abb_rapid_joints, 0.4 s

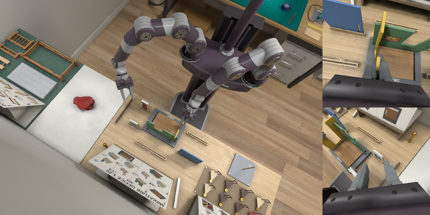R joints 56 44 35 77 -119 -53 -150, 408 -428 217, 52 48 -71, 69 -72 1, 40. L joints -50 21 88 53 65 -29 155, 398 -65 135, 63 -7 -78, -10 -99 0, 10. Torso joints 873. Base. Camera 830 -140 1329, -38 -7 -92, -39 91 9
T_ROB_R: MoveAbsJ [56.1,43.6,34.7,77.3,-119.5,-53.1,-150.3], vmax, fine, tool0;
T_ROB_R: g_MoveTo 39.6;
T_ROB_L: MoveAbsJ [-50.3,21.4,88.3,53.2,64.8,-29.0,155.5], vmax, fine, tool0;
T_ROB_L: g_MoveTo 9.7;
Set_torso [873.0];
Set_base [0.0,0.0,0.0];

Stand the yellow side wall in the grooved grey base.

T_ROB_R: MoveAbsJ [56.1,43.7,34.7,77.2,-119.5,-53.1,-150.3], vmax, fine, tool0;
T_ROB_L: MoveAbsJ [-50.3,22.1,88.5,52.5,64.4,-29.1,155.9], vmax, fine, tool0;
T_ROB_L: g_MoveTo 0.0;
